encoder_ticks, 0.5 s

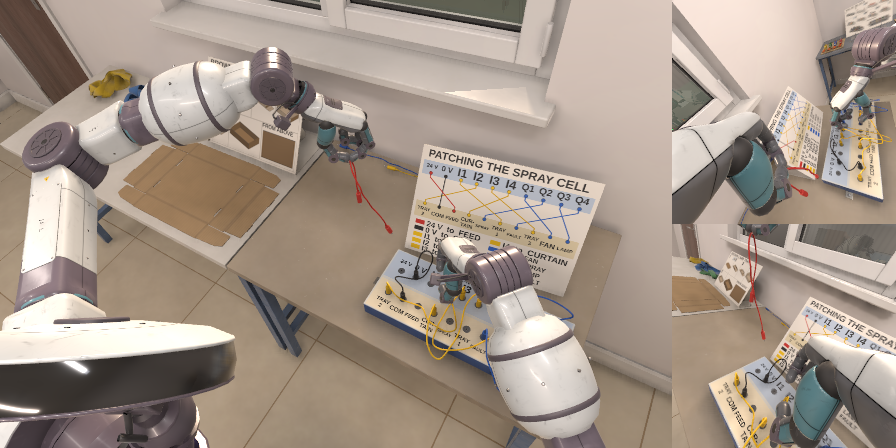R joints 67 43 -35 118 61 -77 26, 665 -108 185, -13 21 -97, 87 49 -1, 20, tips 24 30 133, 25 86 135, 9 55 93. L joints 126 54 -86 104 98 -62 5, 742 154 381, -4 -5 -100, -68 73 -1, 0, tips 24 -50 135, 28 -65 136, 9 -56 79. Torso joints 422. Base. Camera 165 -299 1084, 46 43 -78, 54 -83 -14
2808,2538,1644,3393,2739,1168,2343,20,24,30,133,25,86,135,9,55,93,3483,2661,1073,3228,3160,1348,2100,0,24,-50,135,28,-65,136,9,-56,79,422,0,0,2048

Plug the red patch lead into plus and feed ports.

2806,2539,1644,3393,2738,1170,2342,20,24,30,133,25,86,135,8,55,93,3509,2586,1071,3294,3141,1362,2317,0,24,-55,131,29,-60,133,9,-56,78,423,0,0,2048
